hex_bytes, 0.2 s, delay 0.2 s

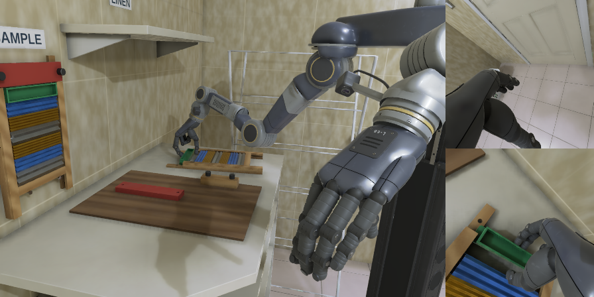R -122 392 1266, 22 98 -3, -97 22 12, 44, tips 15 17 124, 24 76 125, 6 76 125, -10 42 62, -22 40 56. L 141 205 335, 0 100 0, 85 0 52, 96, tips 15 12 123, 21 -106 124, 4 -106 125, -13 -107 122, -28 -104 102. Base. Camera 426, 1 28 96, 100 -4 0

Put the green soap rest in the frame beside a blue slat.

80079C8198008008008AD80080080080080080080080080080080180E8087FC810800800800800800800000800800800800800800800800800800800800800800800800800800
